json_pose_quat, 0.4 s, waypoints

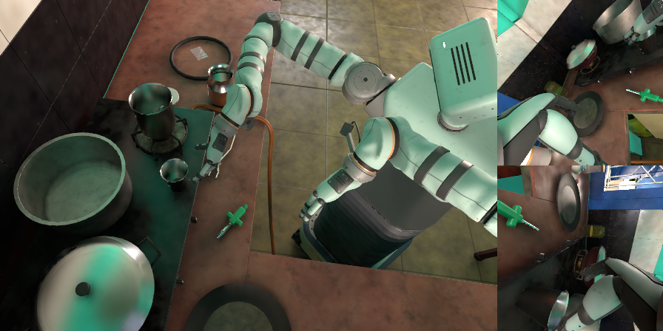R 605 -335 198, 55 -44 -71, 63 78 0, 81, tips 13 -10 103, 18 89 104, 3 90 105. L 466 -45 278, 0 0 -100, -100 0 0, 81, tips 13 10 103, 18 -89 104, 3 -90 105. Camera 796 77 934, -34 -38 -86, -79 61 4
{"right": {"position": [0.605, -0.335, 0.198], "rotation": [0.361, 0.309, 0.871, -0.126], "gripper": 0.081, "thumb": [0.013, -0.010, 0.103], "index": [0.018, 0.089, 0.104], "middle": [0.003, 0.090, 0.105]}, "left": {"position": [0.466, -0.045, 0.278], "rotation": [0.000, -0.707, 0.707, 0.002], "gripper": 0.081, "thumb": [0.013, 0.010, 0.103], "index": [0.018, -0.089, 0.104], "middle": [0.003, -0.090, 0.105]}}

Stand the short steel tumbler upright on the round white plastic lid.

{"right": {"position": [0.648, -0.371, 0.141], "rotation": [0.360, 0.312, 0.870, -0.130], "thumb": [0.013, -0.009, 0.104], "index": [0.018, 0.088, 0.105], "middle": [0.003, 0.088, 0.105]}, "left": {"thumb": [0.013, 0.009, 0.104], "index": [0.018, -0.088, 0.105], "middle": [0.003, -0.088, 0.105]}}
